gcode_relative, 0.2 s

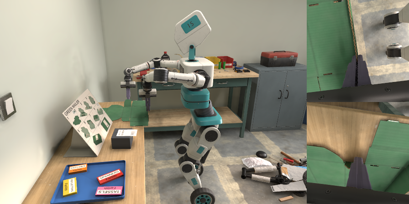R 578 -166 43, 0 45 -89, -100 0 0, 0. L 409 52 48, 0 -15 -99, -100 -2 0, 2. Base. Camera 399 1593 698, -2 -93 -36, -100 3 -3

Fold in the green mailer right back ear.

T1 G91 G1 X0.7 Y12.1 Z7.2 A-8.1 B0.1 C-0.1 S0.0
T2 G91 G1 X0.5 Y-0.1 Z0.2 A0.1 B0.1 C0.0 S0.3
